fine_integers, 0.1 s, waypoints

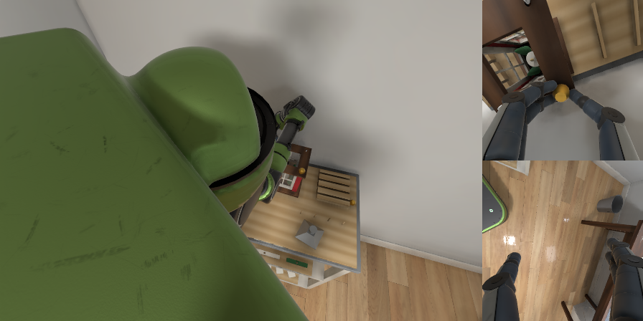R 340 -316 111, 40 -15 -90, 85 -31 43, 126, tips 0 -75 146, 12 74 147, -12 74 147. L 482 621 211, 2 -5 -100, -40 92 -5, 17, tips 0 17 145, 12 -17 147, -12 -16 146. Base. Head 68 55. Camera 62 70 998, 22 54 -82, 93 -38 0
33991,-31583,11061,22618,15802,3529,12610,0,-7487,14558,1151,7369,14672,-1151,7369,14672,48239,62142,21143,-6393,30656,-801,1712,0,1745,14500,1151,-1710,14662,-1152,-1643,14623,0,0,0,11813,9522

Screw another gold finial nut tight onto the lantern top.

33923,-31645,11059,22626,15801,3552,12610,0,-7483,14560,1152,7360,14675,-1151,7360,14675,48486,62174,21218,7641,30492,-588,243,0,1009,14260,1152,-1239,14502,-1152,-1122,14456,12,-15,0,11764,9528
